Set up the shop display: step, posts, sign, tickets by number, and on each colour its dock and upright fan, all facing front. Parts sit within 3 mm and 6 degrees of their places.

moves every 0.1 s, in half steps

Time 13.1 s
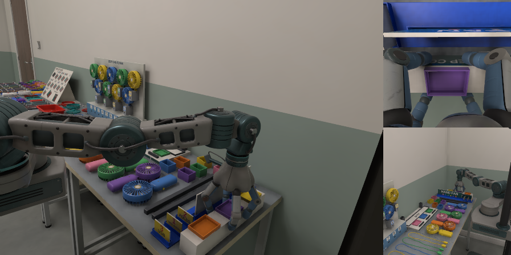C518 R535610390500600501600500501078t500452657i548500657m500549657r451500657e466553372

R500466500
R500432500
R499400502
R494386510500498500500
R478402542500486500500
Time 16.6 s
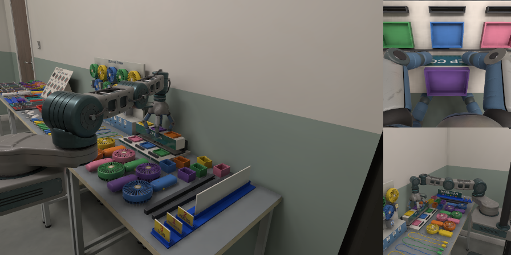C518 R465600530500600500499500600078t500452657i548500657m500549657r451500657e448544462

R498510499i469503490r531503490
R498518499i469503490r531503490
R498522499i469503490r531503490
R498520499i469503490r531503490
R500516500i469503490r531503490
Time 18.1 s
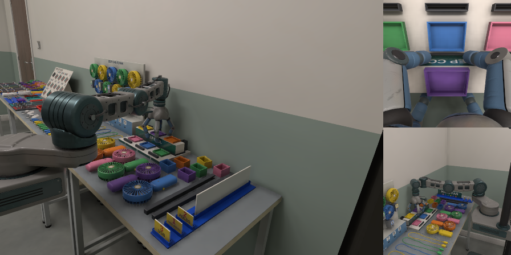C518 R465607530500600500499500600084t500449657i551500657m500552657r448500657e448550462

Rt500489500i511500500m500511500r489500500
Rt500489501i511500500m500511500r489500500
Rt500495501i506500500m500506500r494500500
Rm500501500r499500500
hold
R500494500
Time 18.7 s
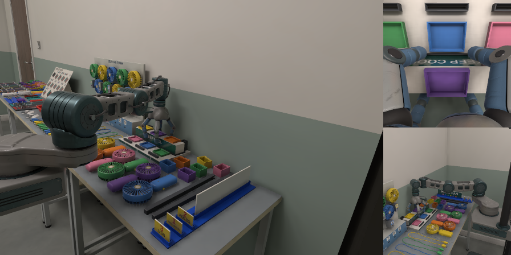C518 R465607530500600500499500600103t500439658i561500657m500561657r439500657e448550462

R500474500
R500454500
R501450498
R500460500
R500478500
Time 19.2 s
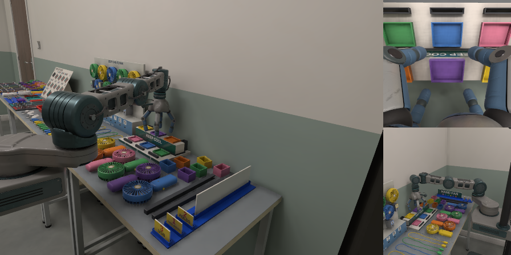C518 R465597530500600500499500600103t500439658i561500657m500561657r439500657e448541462

hold
hold
R501498496t500501500i499500500m500499500r501500500
R507492472500492500500t500512500i488500500m500488500r512500500
R516488443500482500500
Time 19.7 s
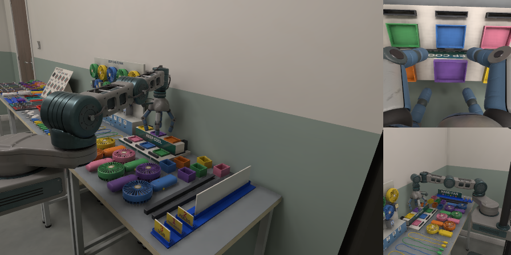C518 R466595526500600500495500600090t500446658i555500657m500555657r445500657e449539460

R529484412500470500500t500512500i488500500m500488500r512500500
R535482393500462500500t500512500i488500500m500488500r512500500
R535484380499454502500t500513500i488500500m500488500r512500500
R536488376499448502500t500513500i488500500m500488500r512500500
R536494376499444502500t500512500i488500500m500488500r512500500
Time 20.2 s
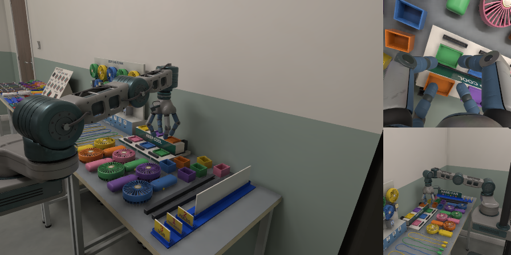C518 R475592497501600501456500590053t500466658i538500657m500537658r463500657e453536437

R536498376499440502500t500506500i489500500m500489500r511500500
R537500375497438503500t500504500i495500500m500495500r505500500
R538500373497438503500t500502499
R537500375499438502500t500506498i494500498m500493498r507500498
R536500373499438502500t500501500i498500500m500498500r502500500e490496409
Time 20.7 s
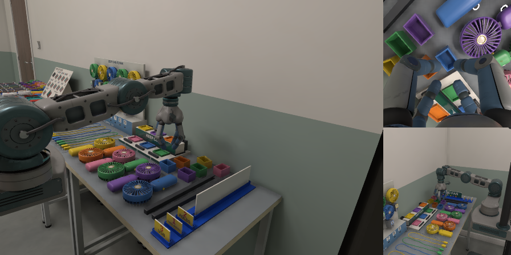C518 R485591464501600501415500553035t500474657i528500657m500528657r473500657e456536414

R537504375497438503500e471498403
R536508373499442502500t500497501e475502409
R535520378500448500500
R535532383498454499500t500499500e487532429
R533540395497462500500
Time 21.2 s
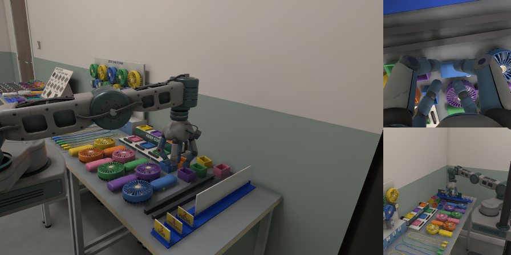C518 R494596432500600500400500507038t500471658i529500657m500528657r472500657e451539391

R523548413499470502500e480546449
R518552447500482500500
R505546475
R501528496498498499500
R500512500
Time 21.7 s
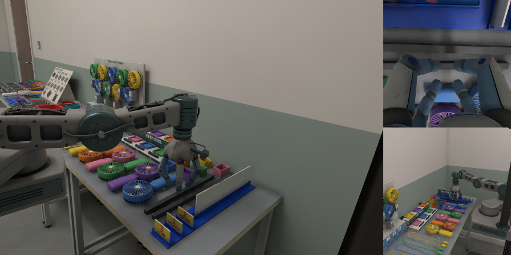C518 R497607422500600500400500496038t500471658i529500657m500528657r472500657e449550383

hold
hold
hold
R502510501e500512500
R500524500e500526500
R500536500e500536500
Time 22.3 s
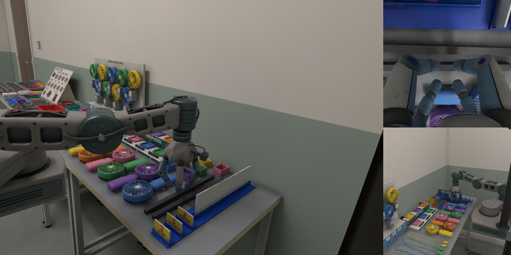C518 R497609422500600500400500496038t500471658i529500657m500528657r472500657e449553383

R500534500e500536500
R500522500e500522500
hold
hold
hold
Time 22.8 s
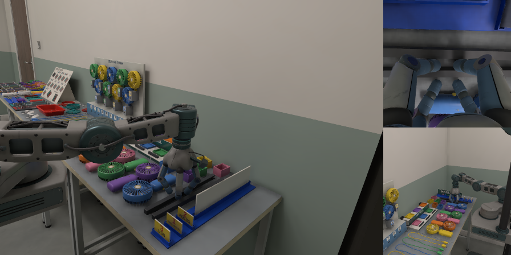C518 R497614422500600500400500496038t500471658i529500657m500528657r472500657e449558383

hold
R499508504
R498516506501500498500
R497514503
hold
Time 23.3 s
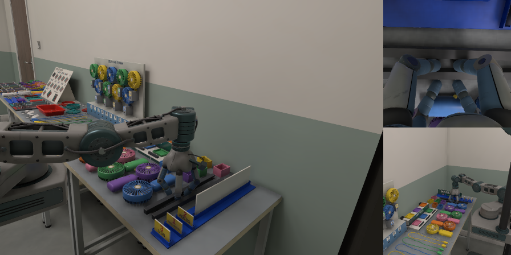C518 R497616422501600500400501496038t500471658i529500657m500528657r472500657e448561383

hold
hold
Rt500505500i495500500m500495500r505500500
hold
Rt500505500i495500500r505500500
Rt500505500i495500500m500495500r505500500
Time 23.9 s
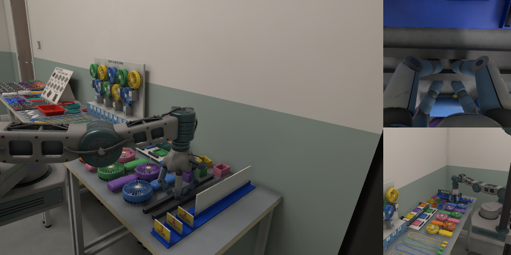C518 R497616422501600500400501496028t500477658i524500658m500523658r477500658e448561383

Rt500501500i495500500m500495500r505500500
Rt500505498i492500497m500492497r508500497
Rt500517491i476500486m500476486r524500486
Rt500527484i462500474m500463474r537500474
Rt500528482i460500470m500460470r540500470
Rm500461471
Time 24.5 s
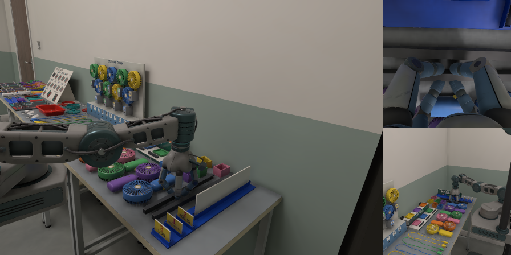C518 R497617422501600500400501496021t500480656i520500656m500520656r481500656e448561383

R500488500t500526484
R500468500
R495444509
R488420524497500503500
R479400540496500505500
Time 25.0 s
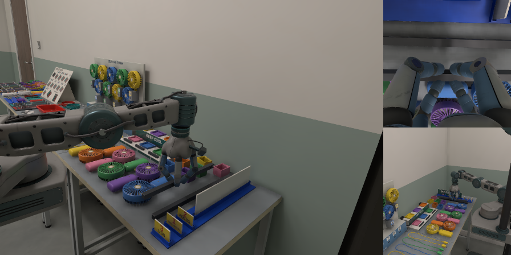C518 R495603426499600499400499496021t500480656i520500656m500520656r481500656e448550385

R473388551495500506500
R467384556495500506500
R467384558495500506500
R468386557495500506500
R471392554493498505500
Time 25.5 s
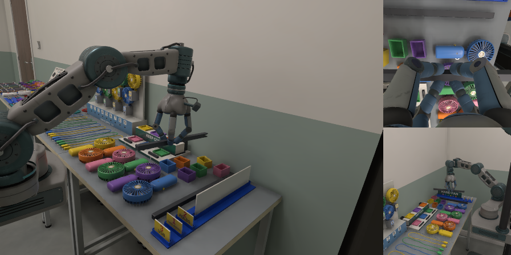C518 R487573440494600495400494496021t500480656i520500656m500520656r481500656e447516393

R473406548495498503500e477394530
R478432536497500503500e474422522
R484452523497500503500e478446520
R489462519e479458525
R490464521e473464529
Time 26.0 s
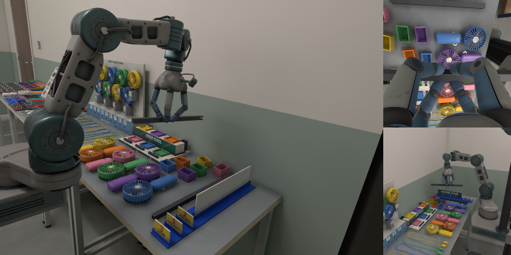C518 R482557448492599493400492496021t500480656i520500656m500520656r481500656e442495400

R489464519497500500500e464470540
R489462519e452476554
R475450539500500497500e431482567
R454432561504500495500e425490562
R441436573509500489500e439496532
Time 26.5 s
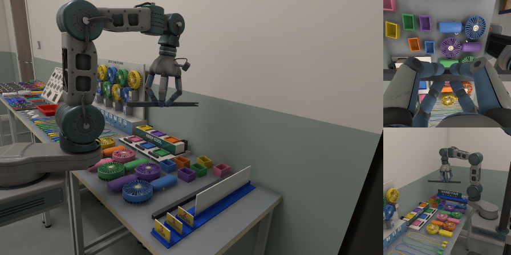C518 R475545458494600495400494496021t500480656i520500656m500520656r481500656e426490414

R444462570516500484500
R450488563520500480500e442502491
R442502569524500478500e408508504
R424514585530502470500e381518502
R413524594537502465500e383528481
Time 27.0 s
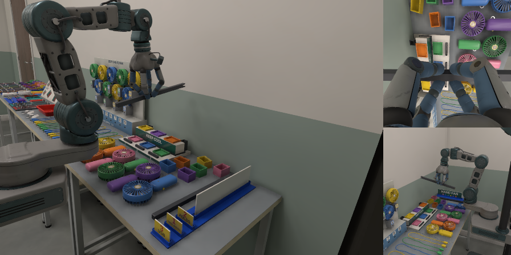C518 R458544479516597517401516499021t500480656i520500656m500520656r481500656e405491414

R416526597539502462500e410532464
R425528602541502461500
R440530612542502459500
R457528620543502458500
R477528624544502456500
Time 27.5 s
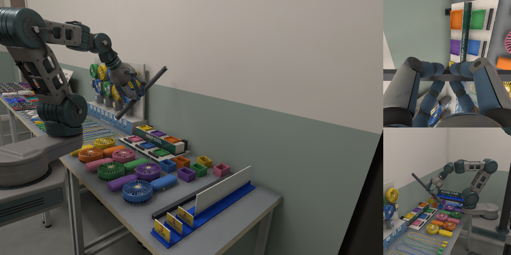C518 R443552509548573549413548513021t500480656i520500656m500520656r481500656e389497409

R491528626544500456500
R498526624543500458500
R501524618542500459500
R501522608536500463500
R500522599534498466500
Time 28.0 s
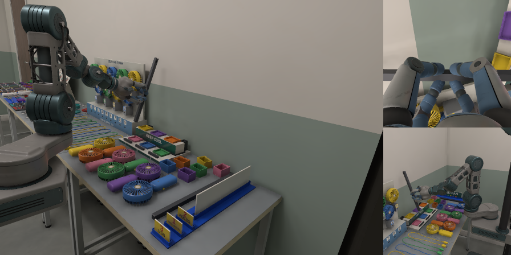C518 R443557540567531568434567534021t500480656i520500656m500520656r481500656e386489443

R504522595533498467500
R504528595531500469500t500525485
R507536589526500472500
R510544566517498480500
R516544537509500489500
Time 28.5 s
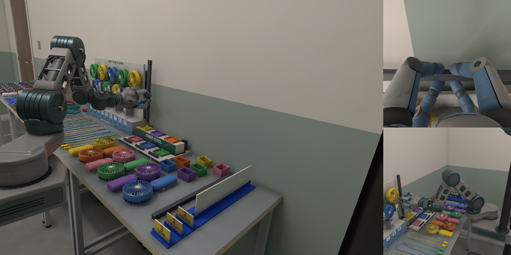C518 R445565561569501572449571549021t500480656i520500656m500520656r481500656e381508487

R514526514
R505510504501500498500
hold
hold
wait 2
R503498500
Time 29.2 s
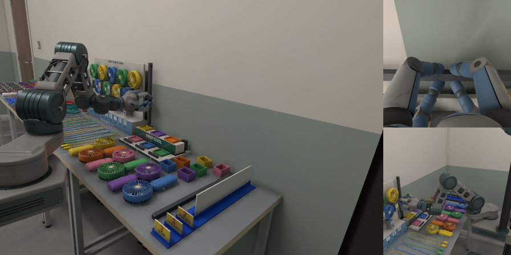C518 R446567562570500572449571549021t500480656i520500656m500520656r481500656e381514492

hold
R502498501
hold
hold
hold
R503508500500498500500
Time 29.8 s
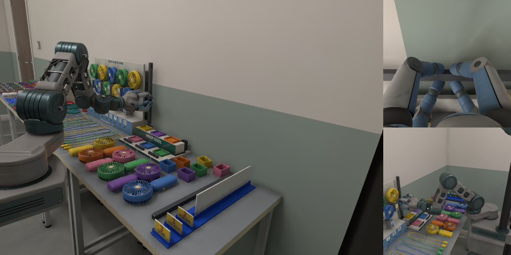C518 R446567562570500572449571550021t500480656i520500656m500520656r481500656e382513492

R507518501500496500500
R507524501
R503526500e497524513
R500530500e493528512
R497534500e493532512
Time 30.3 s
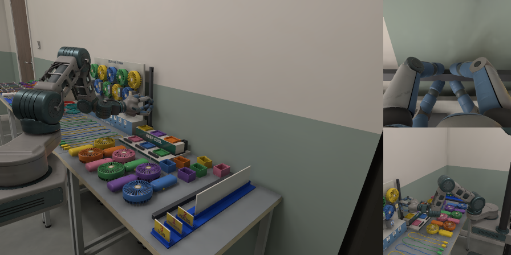C518 R447573562569500573449571549021t500480656i520500656m500520656r481500656e382519495

R500538500e494536513
R500536500500500500500e495532509
R500530500e495530506
R500526500
R500516500
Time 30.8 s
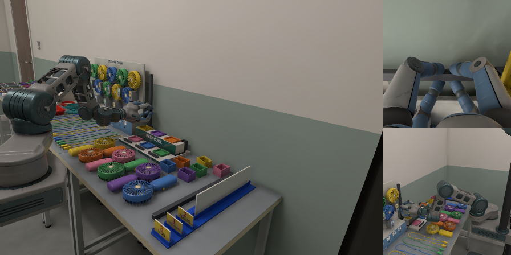C518 R447582562568499573449571549021t500480656i520500656m500520656r481500656e381527498

Rt500524486m500461470r539500470
hold
hold
Rt500513494i479500488m500478488r522500488
Rt500501500i499500500m500500501r500500501
Rt500498500i502500500m500502500r498500500
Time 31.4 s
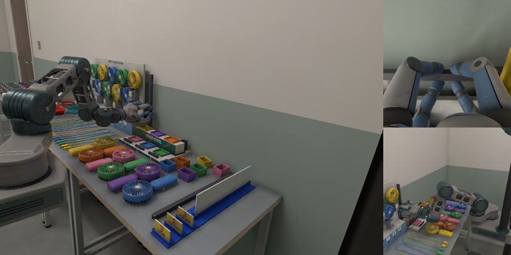C518 R447582562568499573449571549024t500478657i521500657m500521657r479500657e381527498

Rt500496499i504500499m500504499r496500499
Rt500497499i503500499r497500499
hold
Ri501500500m500501500
hold
R490498487
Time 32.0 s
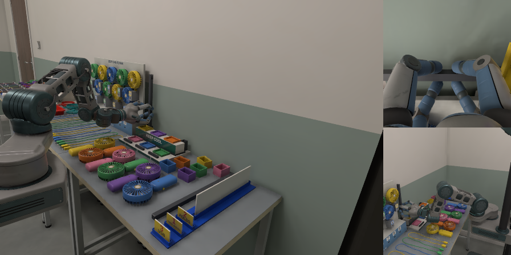C518 R447583562568500573449571549031t500475656i525500656m500525656r475500657e381528498

R471496463e469492474
R473496433493500505500i501500500m500502500r498500500e474468460
R497500404484500513500t500498501i502500501m500503501r497500500e506436453
R527506402482502519500i503500501e534422453
R530506426484502516500t500498501m500502501r498500501e540438468
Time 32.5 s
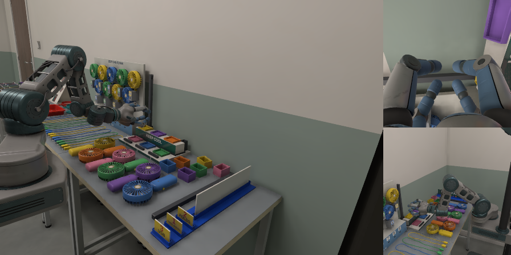C518 R446583542568513572442570542035t500473657i527500657m500527657r473500657e380517488

R521506450487500513500t500498501e536452478
R522506458488500511500e536458478
R524506455489500509500e538458467
R523510454488500511500e538444436
R520514457490502512500e535442412
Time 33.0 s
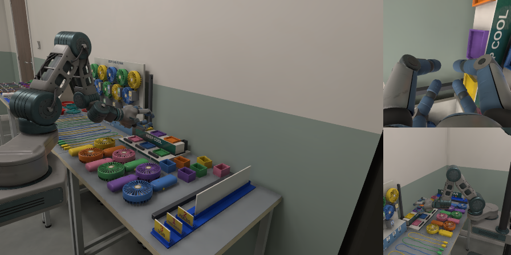C518 R452586530567527569436568535037t500472658i528500657m500528657r472500658e390504479

R513504469492500509500e526454404
R507498480495498506500e517472420
R505494481495496506500e514482433
R510496479495496506500e517488452
R512498479493496505500e514492465
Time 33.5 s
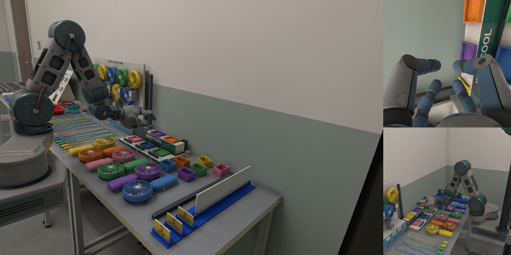C518 R455586523565534568432567532037t500472658i528500657m500528657r472500658e394497460

R512500479493498505500e510492472
R511500478495498506500e506492477
R513502475494500508500e505492475
R521504460491500511500e500494466
R537508424483500517500e490488447
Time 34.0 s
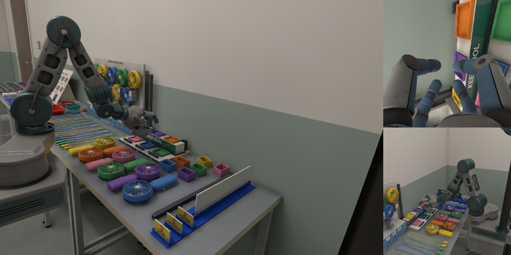C518 R459587515562544565427563526037t500472658i528500657m500528657r472500658e395495453

R550508393475500524500e487490437
R558510381471498528500e487492447
R559514380471500528500e495498459
R557514378471500528500e513500472
R557514378470500530500
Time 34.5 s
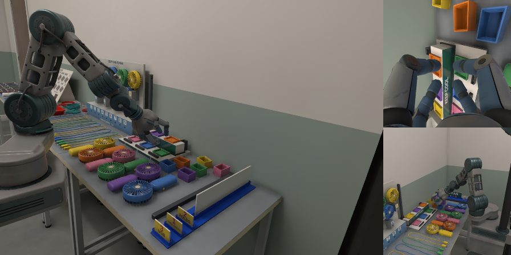C518 R473591483547572551413549511037t500472658i528500657m500528657r472500658e394494440

R562516379470502530500
R560514381470502527500e551514483
R558514381470500527500e553530477
R558514381471500528500e557546472
R558514384471502528500e558564471
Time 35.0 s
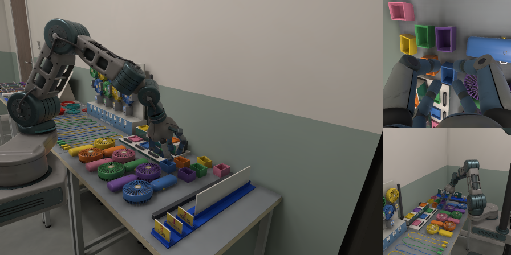C518 R489595450526592529404527502037t500472658i528500657m500528657r472500658e408499434

R556514390471502525500e558580471
R550512403475500521500e553590471
R546510414477500518500e553600474
R544512419480502517500e557614475
R540516424480502517500e562626482
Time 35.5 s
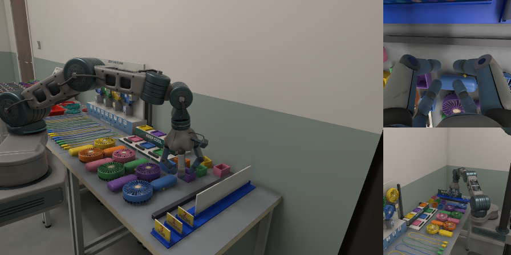C518 R500599425507599509400507499037t500472658i528500657m500528657r472500658e423524427

R539520428482500516500e571632484
R527530449485500511500
R515542473
R506530492497500500500
hold
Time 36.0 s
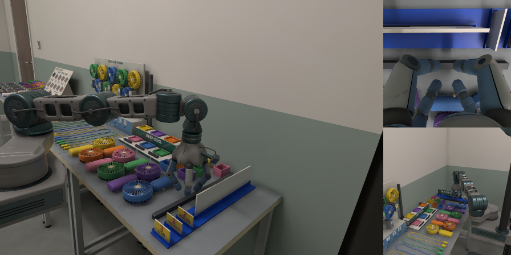C518 R505607415500600501400500499037t500472658i528500657m500528657r472500658e435549424

hold
hold
R500518500
R500534500498500499500
R502538501
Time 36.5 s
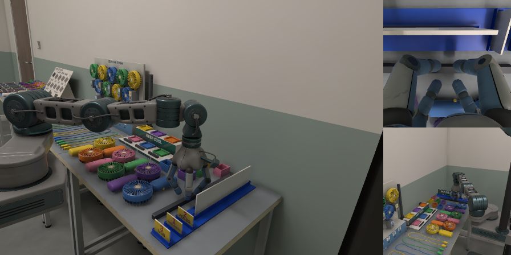C518 R505611415501600500400501498037t500472658i528500657m500528657r472500658e435554424

R502530501
R500526500e508528491
R500522500
R500514500
R500506500
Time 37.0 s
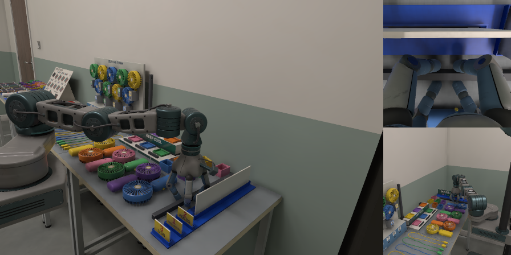C518 R505616416501600500400501499037t500472658i528500657m500528657r472500657e436561423

hold
hold
Rt500505500i496500501m500496501r505500500
hold
Rt500505500i496500500m500495500r505500500
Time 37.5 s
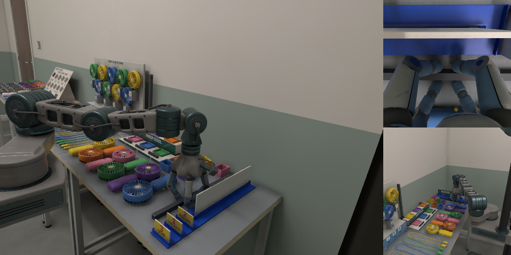C518 R505616415501600500400501499030t500476658i525500658m500525658r476500658e436560423

Rt500505500i494500500m500494500r505500500
Rt500503500m500494500r505500500
Ri499500499m500498499r502500499
Rt500512494i483500491m500482491r518500491
Rt500523487i467500479m500467479r533500479
Rt500529481i459500469m500458469r542500469
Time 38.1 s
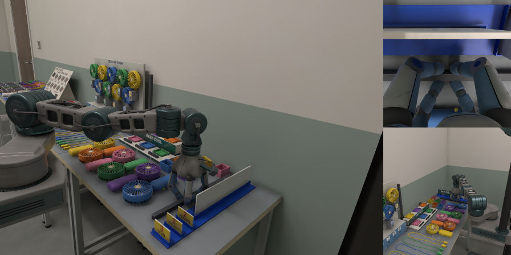C518 R505617415501600500400501499021t500480657i520500656m500520657r480500657e436561423

Ri460500471m500460470r540500470
Rt500527483
hold
R500484503
R499454507501500498500
R496426523508500491500
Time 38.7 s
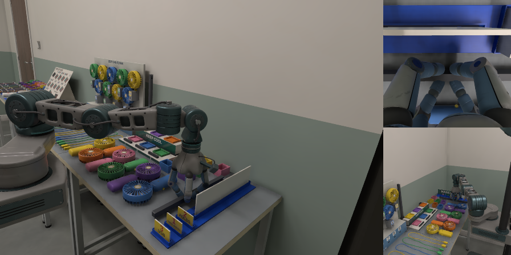C518 R505613416501600500400501498020t500481656i520500656m500520656r480500656e435557423

R491408548518500481500e462386489
R489400569525500476500
R487400581530500473500
R487410581530500473500
R487424575529500475500e436418501
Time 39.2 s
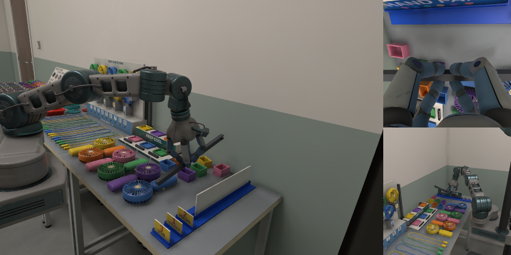C518 R503588434522595521403522501020t500481656i520500656m500520656r480500656e422531422

R489438569526500478500e433406512
R487444581530500473500e431402518
R485448599537500465500e426414519
R482458615541500461500e428432521
R481468622543500458500e442450522
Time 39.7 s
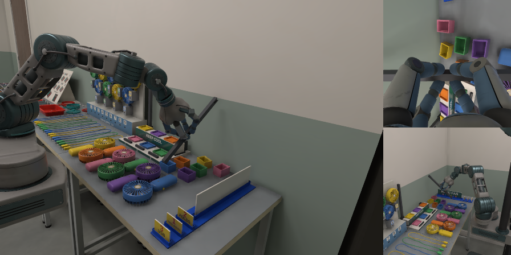C518 R500573459546575547412547511020t500481656i520500656m500520656r480500656e403508426

R483474626544498456500e464466525
R483476629544498456500e484486526
R485476631546500458500
R483478629546500458500
R485484623543500461500
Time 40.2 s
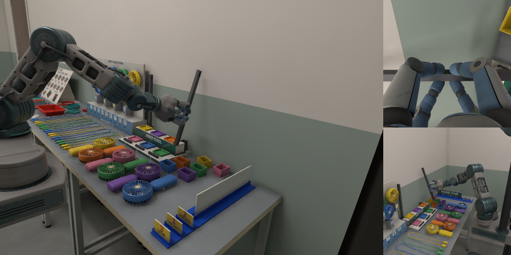C518 R496564493567529569436568535020t500481656i520500656m500520656r480500656e399507433

R492494613539500462500
R499512588529500472500
R508532556514500486500e532562530
R509530526507500495500
R504516508
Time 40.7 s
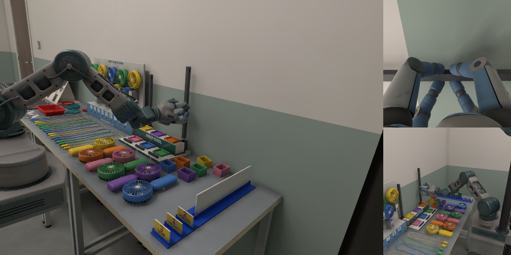C518 R497566513570500571450571549020t500481656i520500656m500520656r480500656e407520442

hold
R500502503
hold
R502506501500498500500t500526484i462500472r540500470
R504514498500494500500
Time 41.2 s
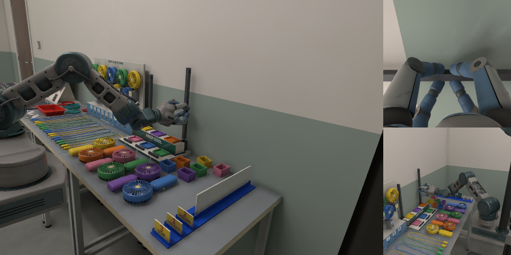C518 R497568513570500572449571549020t500481656i520500656m500520656r480500656e408522442

R506520499
R503526500499498502500
R500530500
R501532498
R501534498
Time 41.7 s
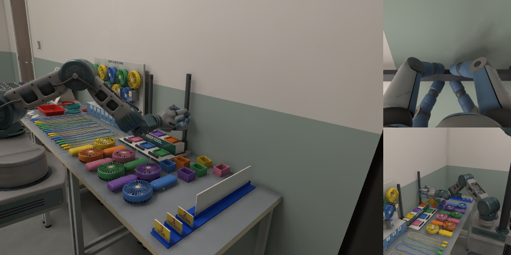C518 R497575513568501573448571548020t500481656i520500656m500520656r480500656e411527442

R500534500
R500534500
R500530500
R500520500
hold
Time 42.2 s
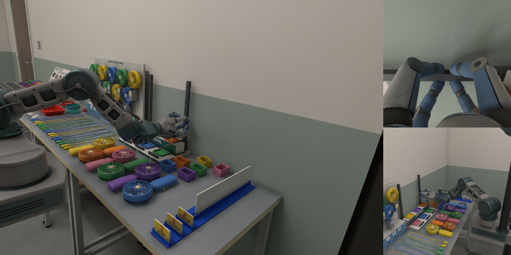C518 R498582513568500573448571548020t500480656i520500656m500520656r480500656e413534441

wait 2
Rt500519490i471500482m499470481r530500481
Rt500506498i491500496m500491496r509500496
Rt500499500i501500500m500501500r499500500
Rt500497500i503500500m500503500r497500500
R499506502t500495500i505500500m500505500r495500500
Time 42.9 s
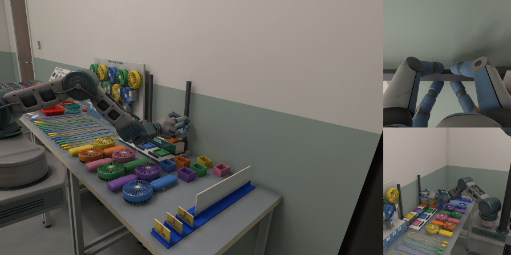C518 R498582513568500573448571548026t500478657i522500657m500523657r477500657e413534441

Rt500490500i511500500m500511500r490500500
Rt500490500i512500500m500511500r490500500
Rt500494500i507500500m500506500r494500500
Ri502500500r498500500
hold
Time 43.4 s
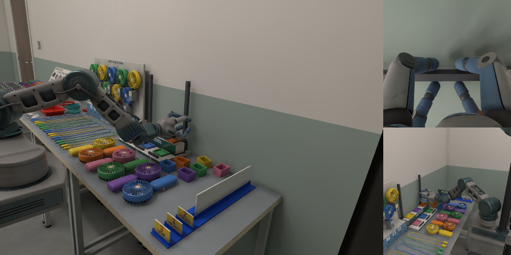C518 R497583513568501573448571548047t500467657i533500657m500533657r467500657e413534441

R497496495497500503500
R483488480488500511500
R465476458478500523500e447408474
R454464430474502541500e423382461
R452460405475506555500e412376458
